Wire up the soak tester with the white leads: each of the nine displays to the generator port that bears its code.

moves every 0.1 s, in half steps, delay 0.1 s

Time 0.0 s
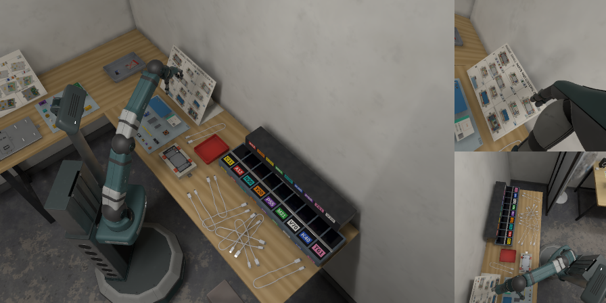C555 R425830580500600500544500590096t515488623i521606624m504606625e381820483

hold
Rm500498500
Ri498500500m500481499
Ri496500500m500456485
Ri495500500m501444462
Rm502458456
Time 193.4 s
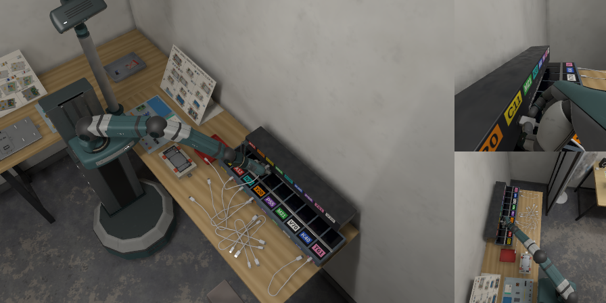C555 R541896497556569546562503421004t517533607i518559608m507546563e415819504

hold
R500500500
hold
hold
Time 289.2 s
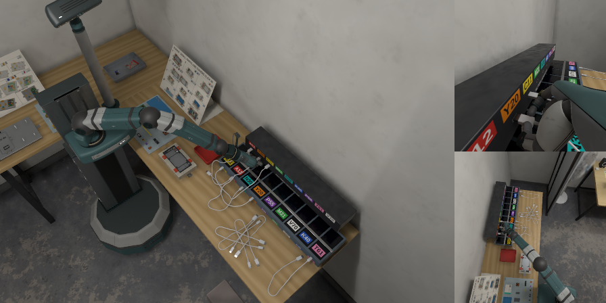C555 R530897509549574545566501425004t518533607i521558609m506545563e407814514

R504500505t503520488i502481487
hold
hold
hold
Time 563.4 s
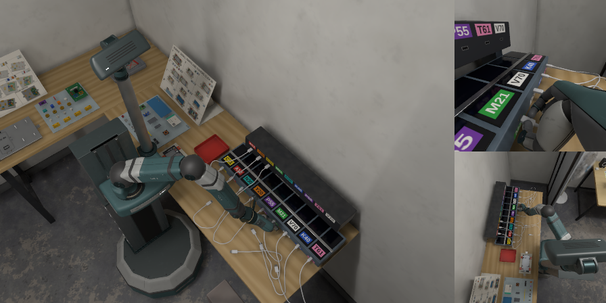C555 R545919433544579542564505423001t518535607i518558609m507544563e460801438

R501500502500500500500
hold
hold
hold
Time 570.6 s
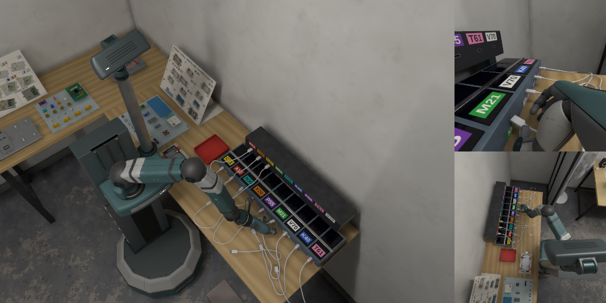C555 R543920430555573541560500420014t519526607i518566608m506543574e461802437

hold
Rt500502500
Rt500503500
R503500500
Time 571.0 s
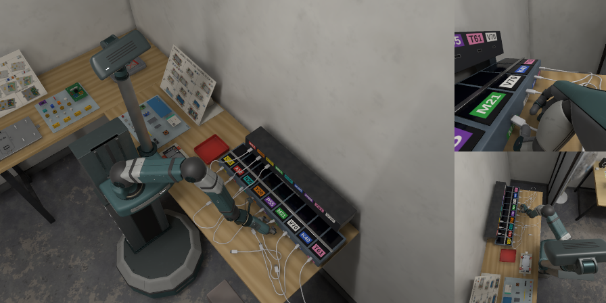C555 R543919431555573541560500420012t518527607i518565607m506543574e461802437

R503504500t500503500
R501506502
R501508502
R503506500
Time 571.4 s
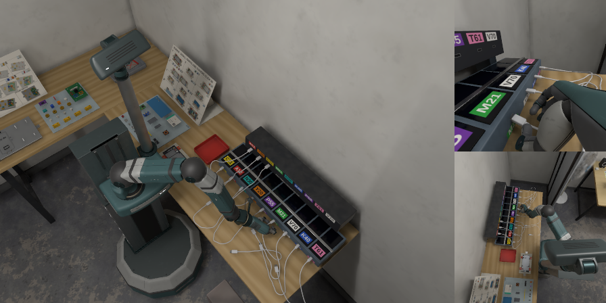C555 R543920431555573541560500420010t517529606i518565607m506543574e461803437

R502504499498500501500t502501500
hold
R502500499500500500500
Rt502500500
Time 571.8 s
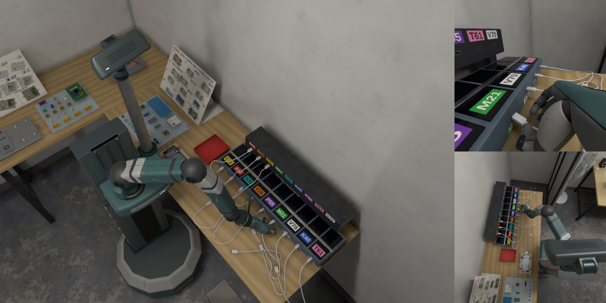C555 R543921431554573541561500421009t517530606i518565607m506543574e461803437

hold
Rt502500501
hold
R500500500t501505500i500495500
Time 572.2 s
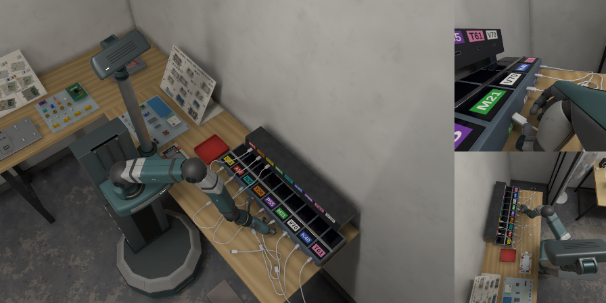C555 R543921431554573541561500420009t517530606i518565607m506543574e461804437

R500502503
R498504504i501495500
R497504505500498500500t501502500i501495500
R498504504i501495500
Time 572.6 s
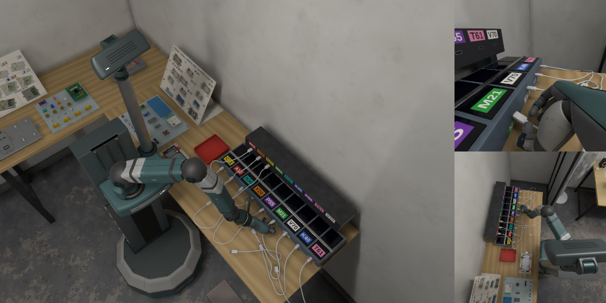C555 R542921432554573541561500421004t517533606i518561608m506543574e461804437

Rt500498501i500495500
R500502500500500500500t500496501i500495500
Rt501503498i501496497m500500499
Rt501510495i502492494m500500497
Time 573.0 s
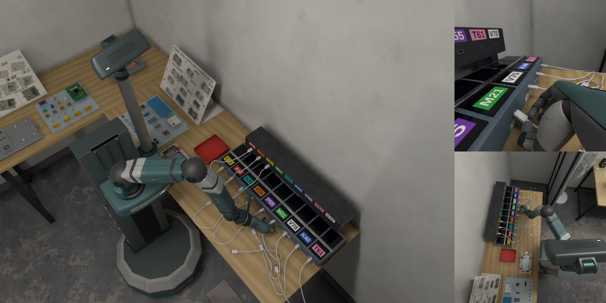C555 R542922432554573542561500421002t517533607i519556608m506543574e461804437

Rt502515493i503489492
Rt501511495i502490495m500500497
Rt501511495i502488494m500500497
Rt502513493i503486492m500500497
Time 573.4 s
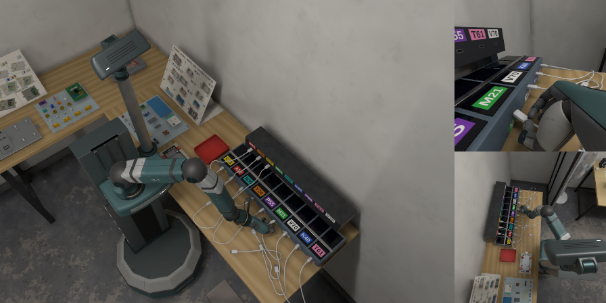C555 R542922432554573542561500421000t518536605i519556608m506543571e461804437

R500498503t501515491i501483489m500500497
Rt502517490i502482487m500500497
Rt503518490i504481487m500500497
Rm500500497
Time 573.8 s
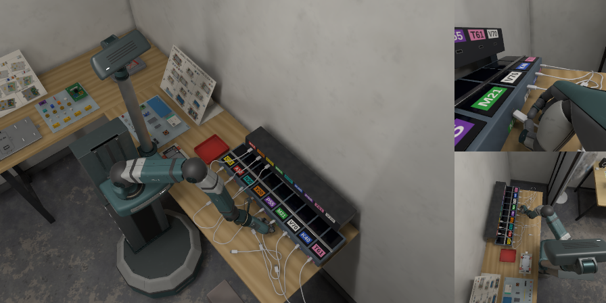C555 R542922432554573541561500421000t517537605i518556609m506544567e461804437

Rt503518489
Rm500501498
hold
R501500502
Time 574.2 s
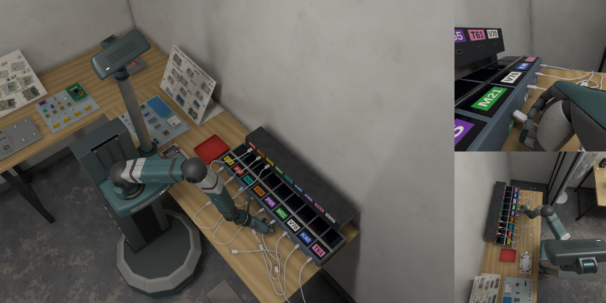C555 R542922432554573541561500421000t517537606i518556609m506544563e461804437

R503498500
R507496499
R509494498500500500500
R513492500
